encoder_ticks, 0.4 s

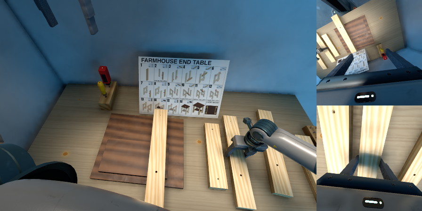R joints 45 45 -77 101 -124 77 45, 510 -261 23, -1 0 -100, 21 -98 0, 74. L joints 124 66 -92 111 115 -111 50, 469 399 590, 0 0 -100, 0 100 0, 128. Torso joints 805. Base. Head 19 53. Camera 126 24 802, 57 19 -80, 32 -95 0
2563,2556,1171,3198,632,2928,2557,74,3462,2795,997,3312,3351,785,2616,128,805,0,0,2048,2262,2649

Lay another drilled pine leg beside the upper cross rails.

2557,2556,1169,3200,616,2920,2562,64,3462,2795,997,3313,3351,785,2615,128,805,0,0,2048,2262,2649
